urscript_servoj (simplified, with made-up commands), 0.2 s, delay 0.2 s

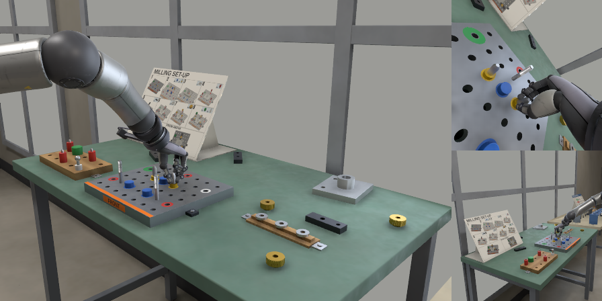R joints 116 62 36 95 60 36 -112, 552 -332 48, 0 0 -100, 97 -25 0, 4, tips 12 30 104, 20 46 105, 5 47 105, -9 37 47. Torso joints 756. Base. Camera -260 -967 421, 83 49 -28, 51 -86 0
servoj([2.0160, 1.0796, 0.6352, 1.6576, 1.0418, 0.6251, -1.9510])
rq_move(242)
set_thumb([0.012, 0.030, 0.104])
set_index([0.020, 0.046, 0.105])
set_middle([0.005, 0.047, 0.105])
set_ring([-0.009, 0.037, 0.047])
set_torso([0.756])
set_base([0.000, 0.000, 0.0000])

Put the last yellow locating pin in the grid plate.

servoj([2.0120, 1.0782, 0.6349, 1.6552, 1.0396, 0.6227, -1.9478])
rq_move(215)
set_thumb([0.012, 0.025, 0.104])
set_index([0.020, 0.051, 0.105])
set_middle([0.005, 0.051, 0.105])
